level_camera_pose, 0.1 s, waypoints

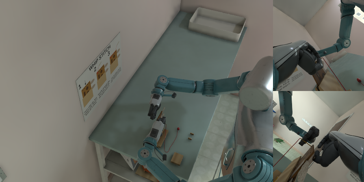R 74 1164 902, -22 71 -67, -25 -71 -66, 4, tips 17 33 106, 19 61 108, 6 43 74. L 133 1167 888, 37 50 79, -16 87 -47, 0, tips 18 -39 106, 20 -51 108, 6 -45 63. Base. Camera 1339, 0 72 69, 100 0 0
R518791476478571433475429434004t500500500i500500500m500500500 L533792472537550579484587453000t500500500i500500500m500500500 B500500500

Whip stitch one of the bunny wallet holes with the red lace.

R519792474486574434478433430004 L531792472536550579485587453000t501495497i500504497 B499500500
